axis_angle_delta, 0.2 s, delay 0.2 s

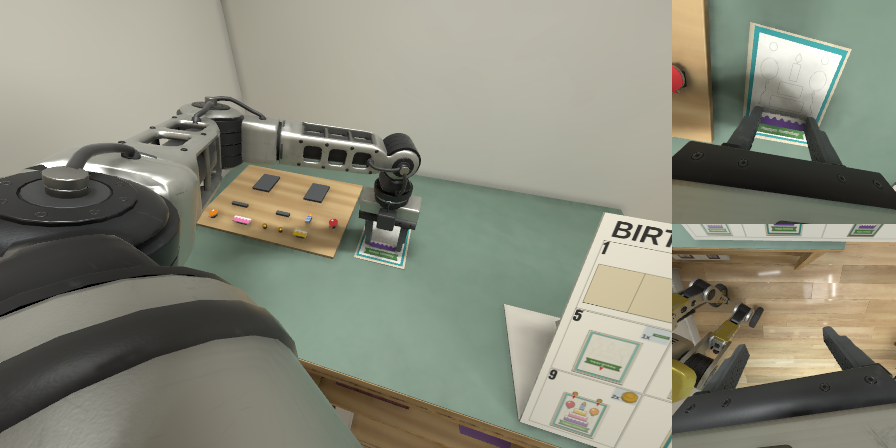R 319 -271 1037, 0 0 -100, 71 -71 0, 100. L 447 308 871, 0 0 -100, 51 -86 0, 57. Base. Head 49 44. Camera 94 62 1323, 47 55 -69, 75 -66 0

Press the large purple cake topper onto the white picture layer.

right position: 0.0 0.0 0.0
left position: 0.0 0.0 -0.4; rotation: -0.60 -0.77 -0.23 0.1; gripper: 7.2
base: 0.0 0.0 0.0
head: -0.1 0.0
